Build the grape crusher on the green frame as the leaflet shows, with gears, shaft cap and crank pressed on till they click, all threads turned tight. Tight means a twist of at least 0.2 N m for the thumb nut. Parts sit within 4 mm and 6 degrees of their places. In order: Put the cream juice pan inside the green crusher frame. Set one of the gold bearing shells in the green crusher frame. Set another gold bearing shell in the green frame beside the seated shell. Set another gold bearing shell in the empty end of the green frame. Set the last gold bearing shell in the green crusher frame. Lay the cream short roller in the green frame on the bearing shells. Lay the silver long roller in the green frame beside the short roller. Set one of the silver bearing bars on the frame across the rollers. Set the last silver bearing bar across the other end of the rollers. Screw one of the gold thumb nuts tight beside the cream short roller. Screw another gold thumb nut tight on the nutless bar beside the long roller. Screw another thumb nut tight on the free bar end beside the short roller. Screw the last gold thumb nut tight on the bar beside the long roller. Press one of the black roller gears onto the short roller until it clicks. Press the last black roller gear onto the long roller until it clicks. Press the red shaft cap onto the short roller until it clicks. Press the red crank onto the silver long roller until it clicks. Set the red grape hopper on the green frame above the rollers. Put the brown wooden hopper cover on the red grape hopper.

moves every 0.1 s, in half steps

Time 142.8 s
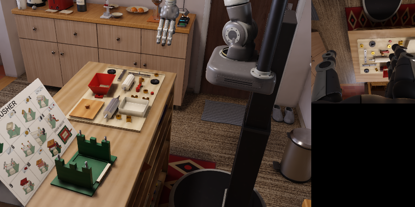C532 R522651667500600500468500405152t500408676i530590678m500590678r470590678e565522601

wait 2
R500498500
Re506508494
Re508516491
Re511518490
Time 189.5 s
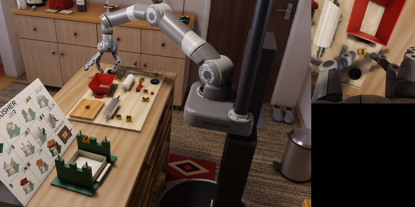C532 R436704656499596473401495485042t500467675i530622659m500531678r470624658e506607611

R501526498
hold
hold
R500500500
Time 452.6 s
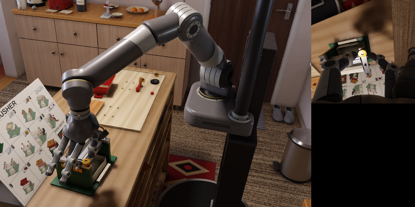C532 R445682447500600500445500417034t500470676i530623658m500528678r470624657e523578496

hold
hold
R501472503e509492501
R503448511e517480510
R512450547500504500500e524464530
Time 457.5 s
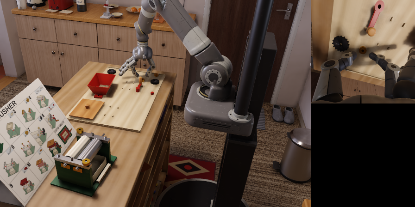C532 R486707656500600500400500490035t500469676i530625657m500528678r470624657e507579580

R502518497501522498500
R500530496500514500500
R500536496
R499524497
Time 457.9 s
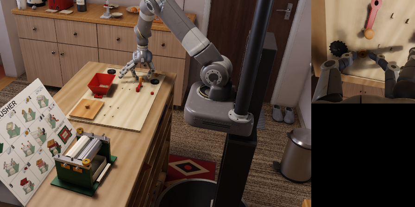C532 R486713655500600500400500500035t500469676i530625657m500528678r470625657e504582580

hold
hold
Rt500501500
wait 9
Rt500505500m500495500
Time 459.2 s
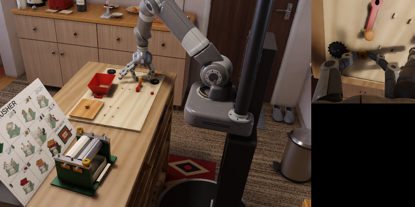C532 R486713655500600500400500500035t500470676i530625657m500528678r470624657e504582580

hold
Rt500505500m500495500
Rt500505500m500495500
Rt500505500m500495500
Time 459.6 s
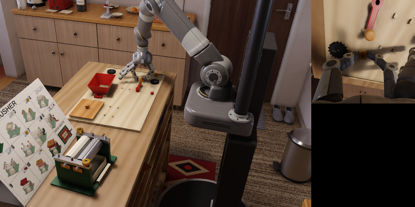C532 R486713655500600500400500500025t500474676i530625657m500522678r470624657e504582580

Rt500505500m500495500
Rt500503499m500495498
Rt500510496i500495505m500484494r500495504
Rt500517493i500493506m500474488r500493506
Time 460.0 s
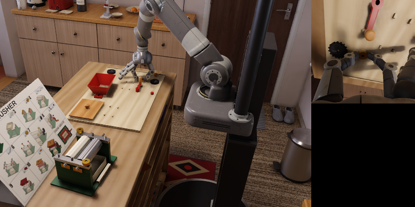C532 R486713655500600500400500500021t500476676i530624657m500520678r470623658e504582580

Rt500519492i500493506m500472487r500492506
Rt500519493i500492506m500472487r500492506
Ri500492506r500492506
R500498500i500492506r500492505
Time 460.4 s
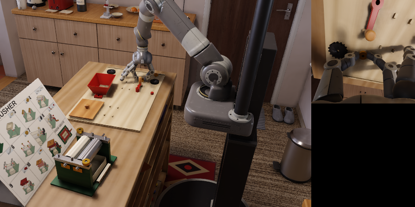C532 R486713655500600500400500500019t500478675i530616664m500520678r470615665e504582580

R500496500i500492505r500492505
R500492500i500492505m500471487r500492505
R500484500i500493504r500492505
R500480500i500493504r500492505
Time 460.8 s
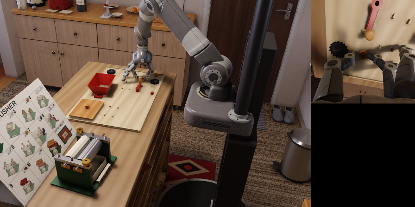C532 R486712655500600500400500500019t500478675i530605672m500520678r470604672e504581580

R500480500i500494503r500492504
R500484500
Ri500496502
Ri500496502r500498501
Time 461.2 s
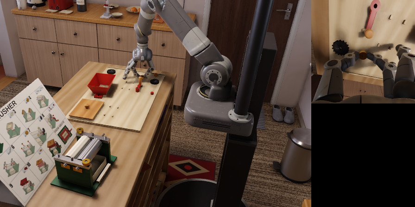C532 R486708655500600500400500500019t500478675i530599674m500520678r470596676e506580579

hold
hold
Ri500511494r500512494
Rr500512494
Ri500511494r500511494
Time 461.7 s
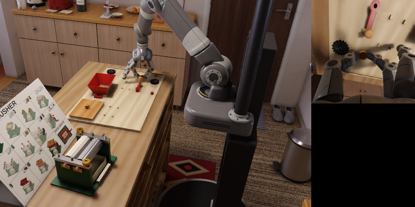C532 R486708655500600500400500500019t500478675i530601673m500520678r470601674e505580579

Ri500511493r500511493
Ri500511493r500511493
Ri500511492r500511492
Ri500508493r500508494
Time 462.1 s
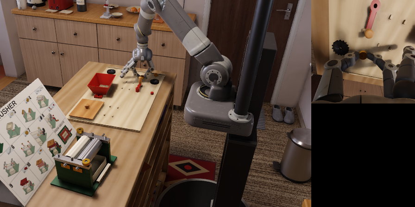C532 R486709655500600500400500500019t500478675i530617664m500520678r470616664e505580579

Ri500505495r500506495
hold
hold
R505474499
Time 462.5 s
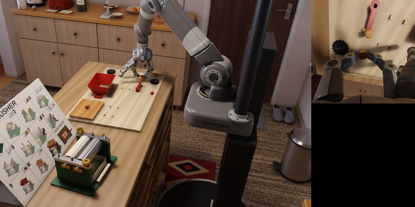C532 R486709655500600500400500500019t500478675i530621659m500520678r470621660e505580579

R510444494
R505420487500498500500e528462465
R495414476500492500500e530460457
R481428449500482500500
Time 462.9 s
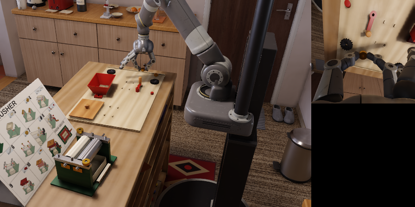C532 R487695653500600500400500498019t500478675i530622659m500520678r470621660e512571572

R471448423499474497500
R468462409499470497500
R463472406498468499500
R464478404498466499500
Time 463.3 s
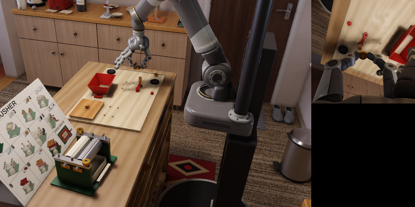C532 R480684633500600501403500475019t500478675i530622659m500520678r470621660e522562560

R464480404500464500500e535476456
R465482402500462500500
R465484402498462499500
R464486404498460499500
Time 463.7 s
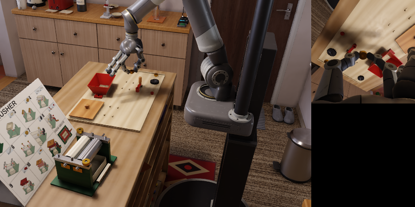C532 R473679612500600501414500449019t500478675i530622659m500520678r470621660e531557551

R464486404498458499500
R462486403498458499500
R463488401498456499500
R465490402500456500500
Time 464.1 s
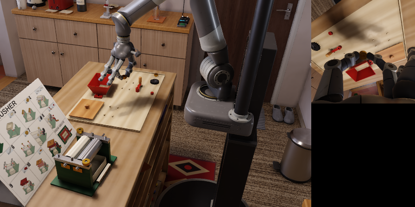C532 R465677590500600501436501423019t500478675i530622659m500520678r470621660e537555547

R465490402500456500500
R465492402498454499500
R464492404498454499500e497502477
R464492404497454501500e494504475
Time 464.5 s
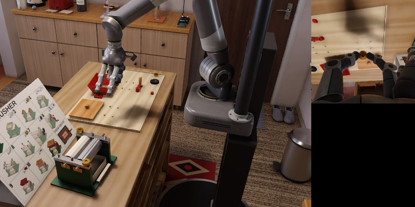C532 R457675568500600501467501406019t500478675i530622659m500520678r470621660e538554543

R466492401497454501500
R465492402500452500500
R462494403500452500500
R462496403499454502500
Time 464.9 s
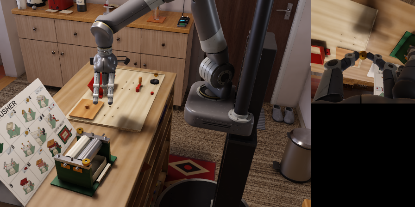C532 R451673548500600501499501400019t500478675i530622659m500520678r470621660e535556538

R464496404499454502500
R465494402498454499500
R465496402498456499500
R465498402499456502500e471518467
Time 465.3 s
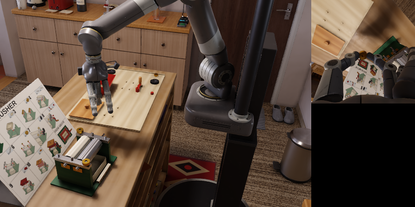C532 R442672524501600501538500408019t500478675i530622659m500520678r470621660e529559532

R465496402499458502500e470520464
R465496402499458502500e467524466
R464500404498458499500
R464500404498460499500
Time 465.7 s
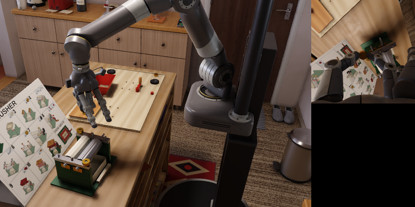C532 R435672504500600501564500423019t500478675i530622659m500520678r470621660e522565524

R464500404499462502500
R465502402499464502500
R465502402499466502500
R463504401499468502500e462550454
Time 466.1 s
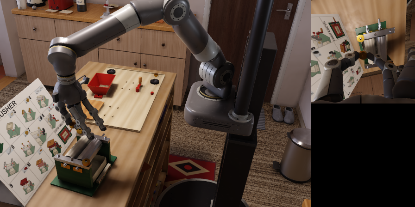C532 R427672480501600501585500447019t500478675i530622659m500520678r470621660e513574516

R464508404499470502500e461558452
R464516407499472502500
R468524416497476501500
R481534449497486501500
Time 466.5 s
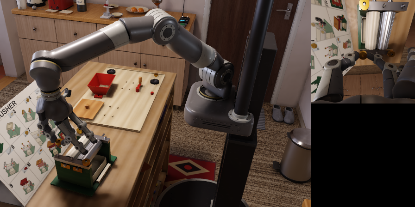C532 R419676459501600501594500467019t500478675i530622659m500520678r470621660e504588506

R493538484499494502500
R500524500
hold
hold
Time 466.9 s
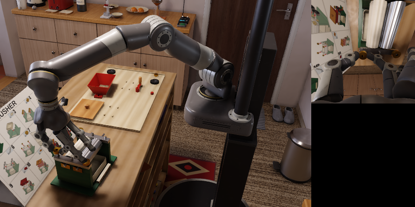C532 R418681456500600501595500470019t500478675i530622659m500520678r470621660e502591504

hold
hold
hold
R502502501500490500500
R502504501500480500500
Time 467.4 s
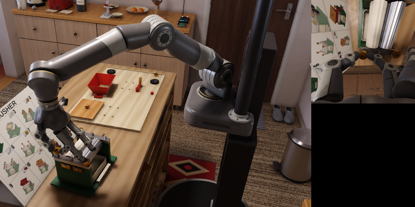C532 R419681456500600500596500473019t500478675i530622659m500520678r470621660e502591505

R502504501500478500500
R502506501500482500500
R502512501500490500500
R502516501
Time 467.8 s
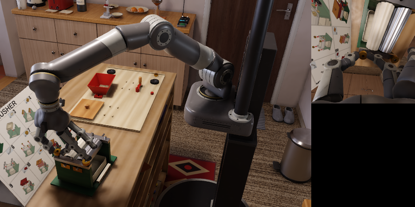C532 R419683456500600500599500485019t500478675i530622659m500520678r470621660e502591505

R502512501
hold
hold
R500502500500528500500
